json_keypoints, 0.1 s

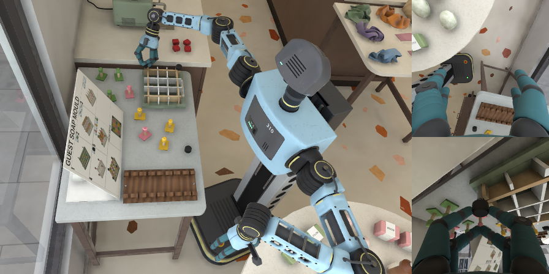R 328 -639 954, 37 34 -86, -67 74 1, 23, tips 19 -19 130, 19 20 131, -19 5 126, -19 -5 126. L 345 295 1050, 0 0 -100, 100 -5 0, 112, tips 19 66 131, 19 -66 131, -19 -66 131, -19 66 131. Base. Camera 691 454 2031, -35 -46 -81, -90 41 16
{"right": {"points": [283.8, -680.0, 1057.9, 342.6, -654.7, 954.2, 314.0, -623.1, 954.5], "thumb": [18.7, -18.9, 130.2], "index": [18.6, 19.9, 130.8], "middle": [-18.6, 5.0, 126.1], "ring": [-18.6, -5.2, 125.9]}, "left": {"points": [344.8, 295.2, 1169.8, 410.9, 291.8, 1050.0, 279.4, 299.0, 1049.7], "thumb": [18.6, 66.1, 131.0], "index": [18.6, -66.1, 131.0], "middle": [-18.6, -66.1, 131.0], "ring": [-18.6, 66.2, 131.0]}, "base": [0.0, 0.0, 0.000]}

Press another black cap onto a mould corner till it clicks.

{"right": {"points": [283.2, -680.4, 1050.9, 337.0, -649.6, 947.2, 318.4, -629.1, 947.4], "thumb": [18.7, 5.0, 119.5], "index": [18.6, -18.1, 108.8], "middle": [-18.6, -15.9, 112.1], "ring": [-18.6, 14.9, 113.1]}, "left": {"points": [344.7, 295.5, 1169.9, 410.8, 291.9, 1050.0, 279.3, 299.0, 1049.7]}, "base": [-0.1, 0.0, 0.000]}
